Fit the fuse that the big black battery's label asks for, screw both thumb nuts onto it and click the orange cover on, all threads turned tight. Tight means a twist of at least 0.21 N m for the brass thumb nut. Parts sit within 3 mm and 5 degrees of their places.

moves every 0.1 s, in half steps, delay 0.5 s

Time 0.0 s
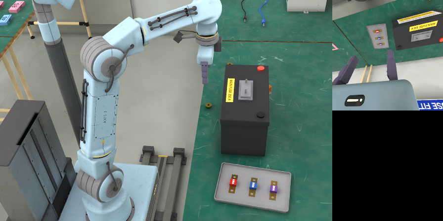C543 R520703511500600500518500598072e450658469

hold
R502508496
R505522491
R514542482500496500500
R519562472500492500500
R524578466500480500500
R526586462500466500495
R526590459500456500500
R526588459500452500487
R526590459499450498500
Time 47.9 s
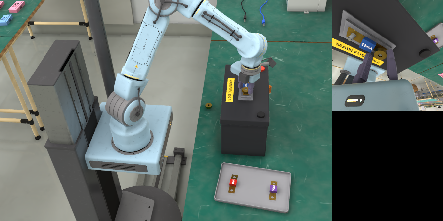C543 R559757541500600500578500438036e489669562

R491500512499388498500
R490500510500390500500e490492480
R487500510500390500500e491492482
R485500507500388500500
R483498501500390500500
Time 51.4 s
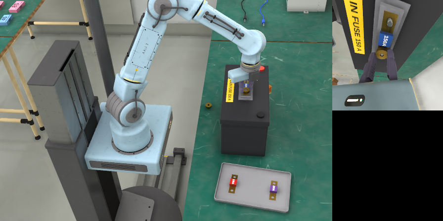C543 R559756544500600500600500507025e488667558

R496500495500540500500
R498500497500538500500
R498500497500532500500
R500500500500492500500
hold
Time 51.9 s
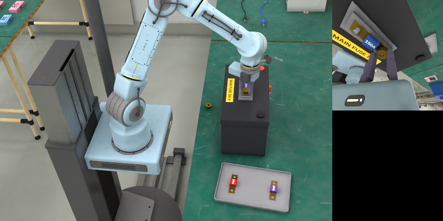C543 R558756542500600500571500429025e488669565

hold
hold
hold
R500500500500496500514
hold
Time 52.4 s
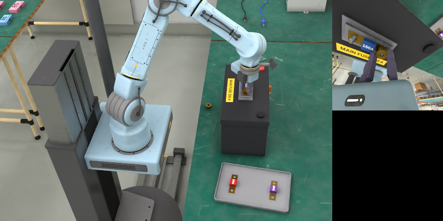C543 R558756541500600500559500419025e488670566

hold
hold
hold
hold
R502496499
R503492498
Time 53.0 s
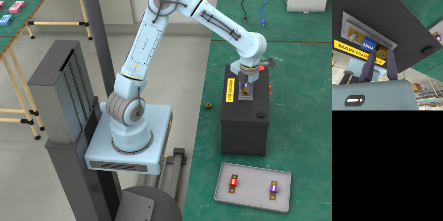C543 R558756541500600500560500420038e488670566

R505482496
R500472500
R484470515
R466474534500494500500
R448484556500472500500
R434494572500448500500
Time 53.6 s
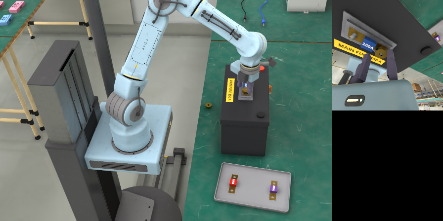C543 R558755541500600500561500420039e488669565

R431500574500430500500
R434502572500420500500
R436508571500416500500
R434514572500412500500
R439524568498414501500
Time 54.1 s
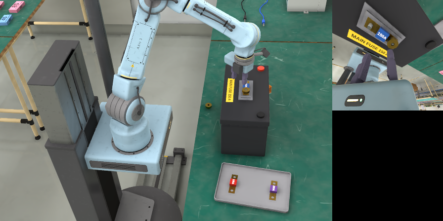C543 R550749550500600500572500430039e474663562

R442536566498416501500
R450552562500416500500
R456566555501412502500
R471578541501414502500
R484588531500416500500
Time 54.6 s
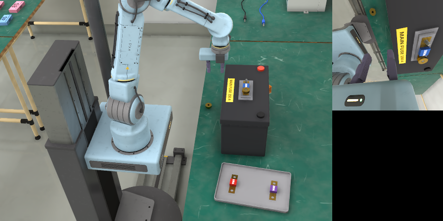C543 R532751570501600500600499502039e462658555

R493592521500414500500
R501596512500414500500
R507592502500430500500
R509588498500446500500
R509568498500468500500
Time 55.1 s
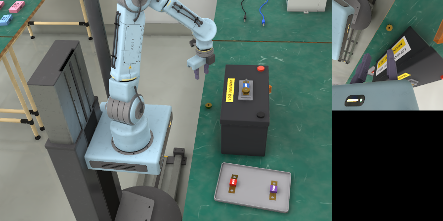C543 R520769585500600500567500574039e467661563

R504542499500488500500
R501520502
hold
hold
hold
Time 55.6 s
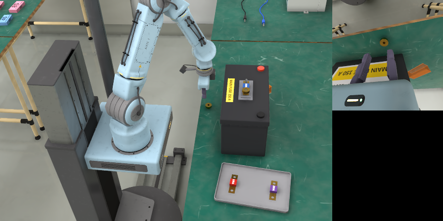C543 R521794587500600500508500600039e486672573

hold
hold
hold
R504512499
R507524499
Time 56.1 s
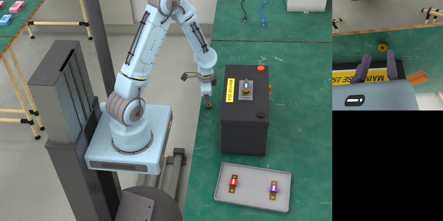C543 R522798587500600500505500600039e488673574

R510534500
R510538500502502499500
R507534499
R503522500500500500494
R499510498
R499502493
hold
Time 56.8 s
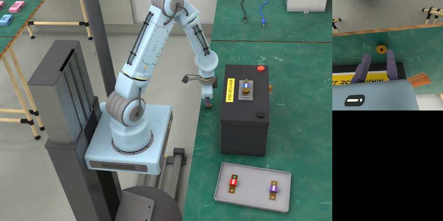C543 R523803587500600500505500600039e494678576

hold
hold
R500500500500500500467
hold
hold
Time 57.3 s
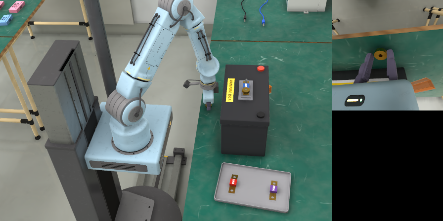C543 R524808586500600500505500600033e497680576

hold
hold
hold
hold
hold
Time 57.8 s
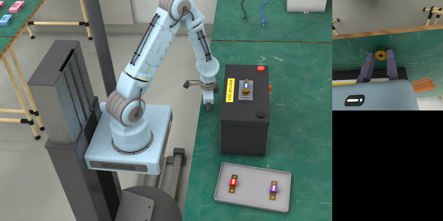C543 R524808586500600500505500600027e497680576

R500482500
R497462500
R494434499
R493412501
R490398500e416444467
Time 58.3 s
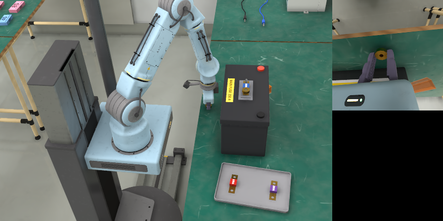C543 R524808586500600500505500600026e497680576

R492394499500496500500
R496396495500478500500
R506400488500456500500
R513412484500434500500
R518430481500418500500
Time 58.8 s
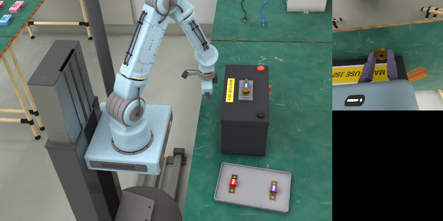C543 R522788586500600500506500600026e481668569

R525444477499414498500
R532450472499416498500
R535460470498420501500
R538468468500422500500
R542474467500422500500
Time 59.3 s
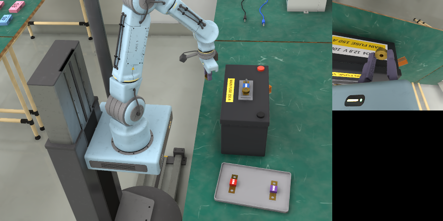C543 R524763583500600501459499591026e469659553

R547480463499420498500
R550486463499420498500
R547492463500422500500
R549496462500420500500
R553500458500422500500e533512497
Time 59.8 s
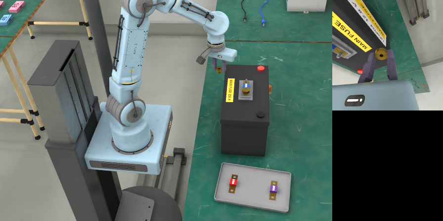C543 R534752574500600500407500537026e470658547

R557502455500424500500
R548502464500448500500
R536502472499474498500
R519500485500490497500
hold
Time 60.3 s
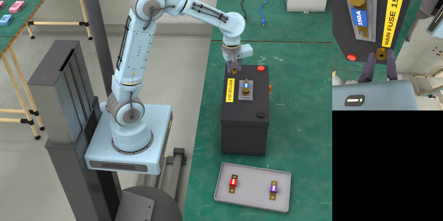C543 R548750563500600500407500463026e478660545

R500498500500500500500
R500500500
hold
hold
hold
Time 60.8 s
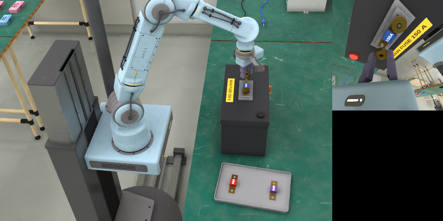C543 R556751557501600500420501440026e483662544

R500502500
R501506502
R500510503
R500512503
R500510500
R500510500
R500512500
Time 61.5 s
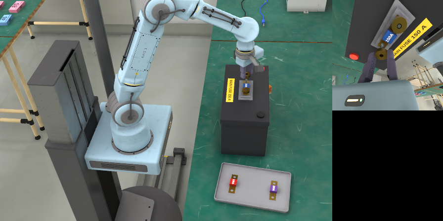C543 R556751557500600500420500440026e484663544

R500514500
R500512500
R500510500
R500508500
R500500500
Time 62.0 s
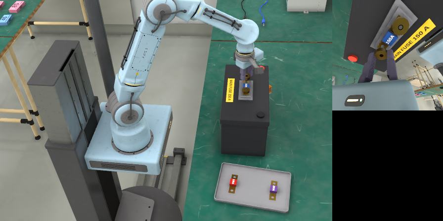C543 R556754557500600500420500440026e485663544

hold
hold
hold
hold
hold
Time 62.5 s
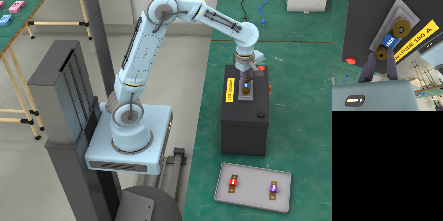C543 R556756557500600500420500440026e486663544

R500500500500506500500
R500500503498530501500
R498500507498558501500
R497500510500582500500
R499500511501596502500
R501500512501600502500
R504500512500602500500
R507500512498604501500e500506533
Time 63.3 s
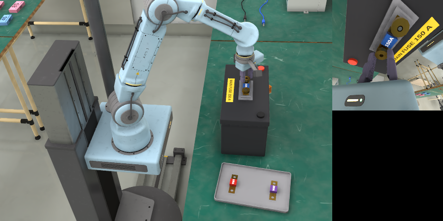C543 R555756558500600500411500454026e486664546

R509500511500608500500e503508536
R512500509500610500500
R513500507500608500500
R514500504500610500500
R514500502500608500500
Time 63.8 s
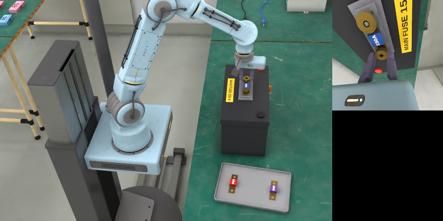C543 R555756561500600500409500542026e485664552

R514500499499608498500e504514538
R515500496499608498500e505516542
R512502493500608500500e505518539
R511502491500610500500
R510502490498610501500
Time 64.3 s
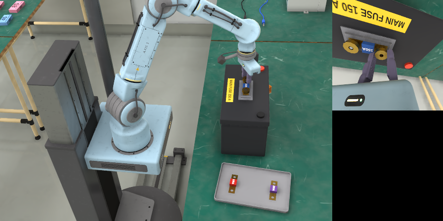C543 R558756562499600500490500599026e486667560

R507502487498608501500
R504502486499606498500
R502502486499608498500e503526549
R499502486498608501500e504532553
R496502488498608501500e504534553
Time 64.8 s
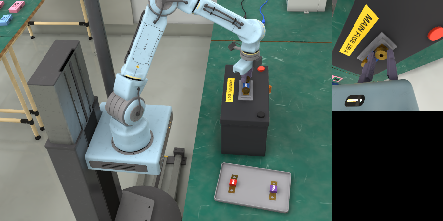C543 R561756561499600500581500559026e487671570

R494502489500608500500
R493502491500606500500
R491502492498596501500
R492502496500576500510
R496502498499544498500
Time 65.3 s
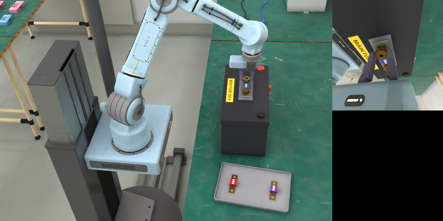C543 R562756558499600500592501462026e488679583

R497502500500518500500
hold
hold
hold
R504500499500466500500
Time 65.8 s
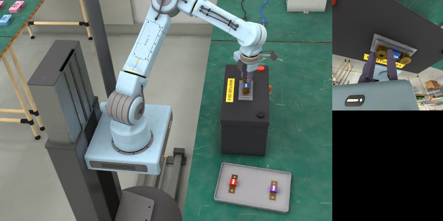C543 R560756556500600500532500405030e489687593

R510500500500430500500
R514500502500406500500
R515500509500390500500
R511498514500384500500e499466450
R508498517500382500500e498470453
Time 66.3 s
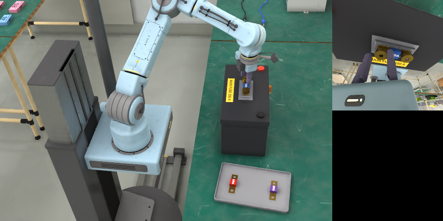C543 R560756556500600500538500408036e489686592

R504500518500382500500e498472453
R498500517500382500500e497474454
R492500516500382500500e494476457
R491500515500384500500e495478458
R489500511501384502500e493480459
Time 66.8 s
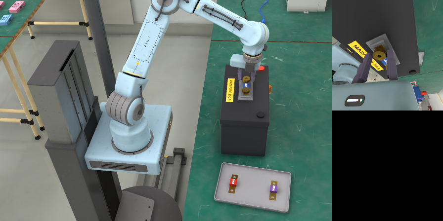C543 R563756558500600500599500483036e489676579

R485498510501386502500
R483498508500386500500
R482500504500382500500
R483502498500384500500
R485500494500390500500
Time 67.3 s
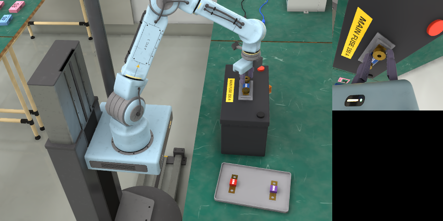C543 R561756562499600500557501582036e487670566

R485498491500392500500
R487500490500392500500e493490475
R490500487500394500500e495492478
R493500485500396500500e499494476
R498500484501400502500e500496474
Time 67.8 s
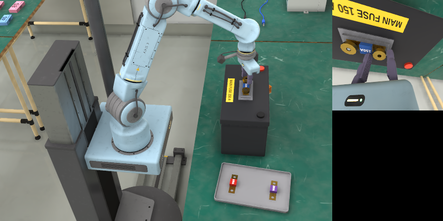C543 R557756563499600500453500588036e485665556

R499500486501400502500e501498476
R502500486500398500500
R506500485500398500500
R509500485500400500500
R511500491500410500500
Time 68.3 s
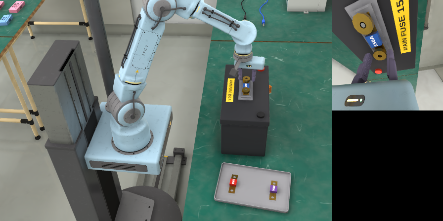C543 R554756559499600500400499508036e485664549

R512500499500422500463
R508500501501450502500
R503500500501482502500
hold
hold
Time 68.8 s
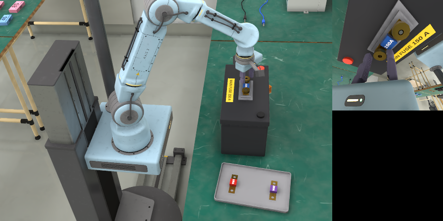C543 R556756556500600499435499424036e487664543

hold
hold
hold
R497500502500532500500
R494500505500566500500
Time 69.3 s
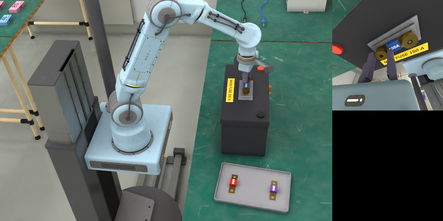C543 R557756556499600500453499412027e488664541

R493500508500588500500
R493500511499598498500e490498526
R496500511499602498500e489498529
R497500512500602500500e494500525
R500500513500600500500e496502524
R503500513500604500500
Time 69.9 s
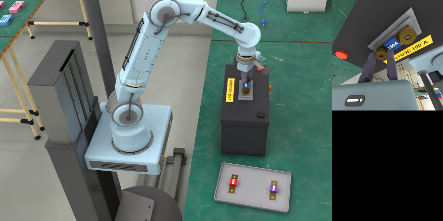C543 R556756557499600500427499432027e487664543

R506500513500606500500
R509500511499604498500
R510500510499606498500
R513500507499610498500
R515500506499612498500e504512538
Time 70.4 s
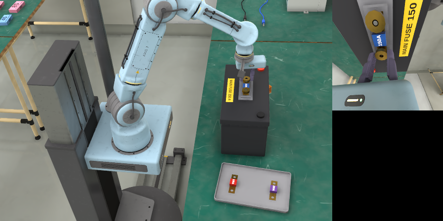C543 R555756560499600500402499522027e485664551

R515500503499614498500e505514542
R516500500499616498500e504514540
R515500496499618498500e505516539
R515500493500618500500e507518541
R513500490498616501500
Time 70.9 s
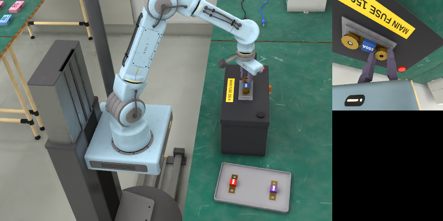C543 R557756562499600500468500595027e486666558

R511502489498616501500
R507502487497616500500
R503502485497618500500
R500502484500618500500e504532553
R496502485500618500500
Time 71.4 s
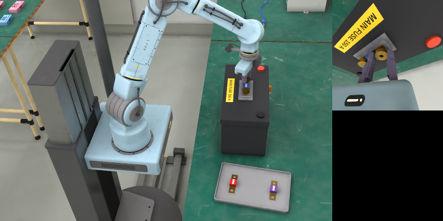C543 R561756562499600500571500570027e487671569

R494502487498620501500
R491502489498616501500
R491502492500600500500
R492502493500580500510
R495500497498546501509
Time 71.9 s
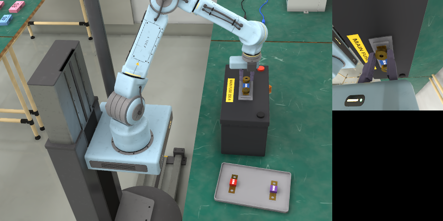C543 R562756558500600500595500468027e488678582

hold
R500502500500502500500
R500502500
hold
hold
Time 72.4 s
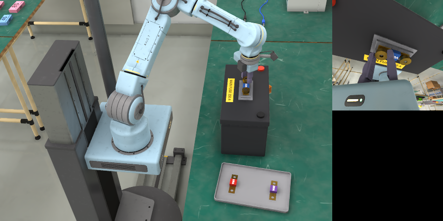C543 R560756556500600500532500405030e489687593

R504500499500468500500
R510500500500432500500
R512500503500406500500e501466456
R515500509500390500500e500466452
R511498514500386500500e499464447
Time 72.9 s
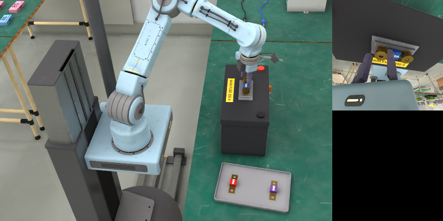C543 R560756556499600500529500404036e489687593

R507498515500384500500e498466448
R501498517501384502500e497470454
R499500518501384502500e495474455
R495500517502382499500e494476457
R490500516500382500500
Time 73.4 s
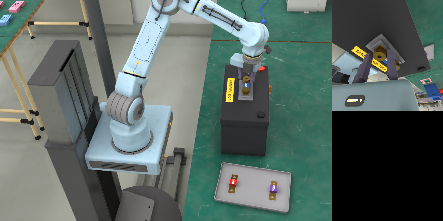C543 R563756557500600499593500463036e489678581

R487500513500384500500
R485500510500382500500
R484498505500384500500
R482498504500382500500
R483500498500384500500
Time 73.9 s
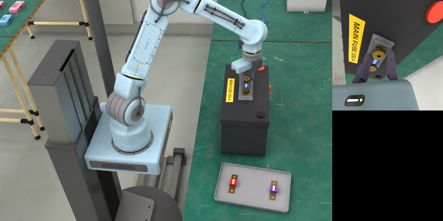C543 R562756562500600500575500567036e488671569

R483500495500388500500e493488472
R484500492500390500500e493490475
R487500490500392500500
R490500485500394500500
R493500485500396500500
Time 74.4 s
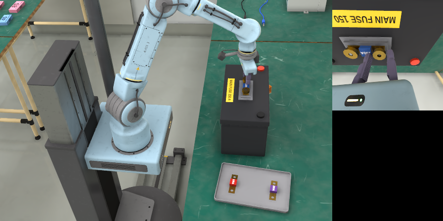C543 R558756563500600500473500596036e486666557

R496500485500400500500
R500500484500398500500
R502500483500398500500
R506500485500396500500
R507500487500400500500
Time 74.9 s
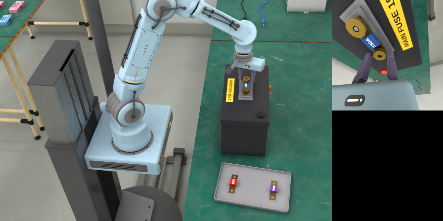C543 R554756560500600500404500528036e485664550

R511500491500408500500e510504490
R512500499501422502464
R510500503501452502500
R506500501500482500500
hold
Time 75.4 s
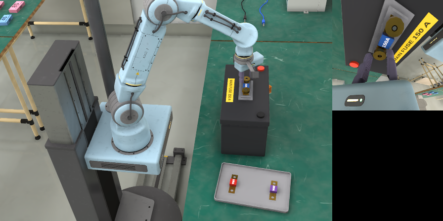C543 R555756556500600500423500436036e486663543

R500500500500500500500
hold
hold
hold
R497500502500532500500
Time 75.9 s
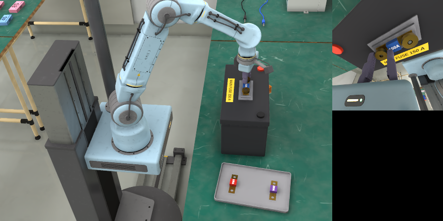C543 R557756556500600500453500412027e488664542

R494500505500566500500
R493500508500588500500
R495500509500596500500
R496500511500602500500
R497500512500602500500
R500500513500604500500e495502529
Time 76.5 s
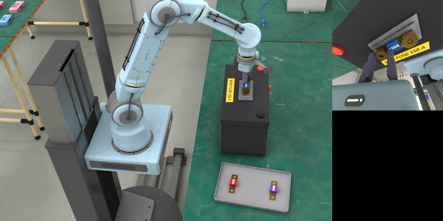C543 R557756556500600500439500421026e487664543

R503500513500604500500
R506500513500604500500
R509500511500608500500
R510500510500610500500
R513500507500608500500
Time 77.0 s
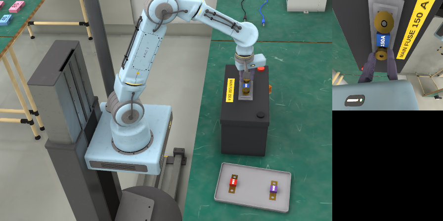C543 R555756559500600500400500502026e485664549

R515500506500612500500e505514539
R515500503500614500500
R516500500500616500500
R515500496500618500500
R515500493500616500500
